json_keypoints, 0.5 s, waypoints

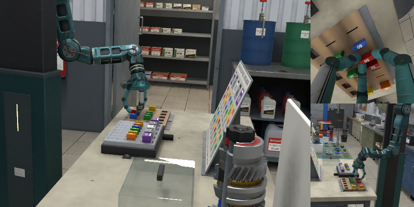R 185 -319 49, 0 0 -100, 75 67 0, 18, tips 0 -11 152, 26 15 152, -10 6 152. Base. Camera -1278 -896 480, 92 31 -25, 33 -94 5
{"arm": {"points": [185.0, -318.8, 168.6, 171.1, -331.5, 48.5, 199.7, -305.9, 48.6], "thumb": [0.0, -11.4, 151.6], "index": [25.9, 14.9, 151.7], "middle": [-9.6, 5.6, 152.3]}, "base": [0.0, 0.0, 0.000]}

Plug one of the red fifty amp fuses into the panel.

{"arm": {"points": [143.6, -341.5, 226.4, 135.3, -349.2, 106.4, 152.6, -333.7, 106.4], "thumb": [0.0, 5.5, 142.2], "index": [6.4, 3.8, 142.6], "middle": [12.2, -7.6, 136.6]}}
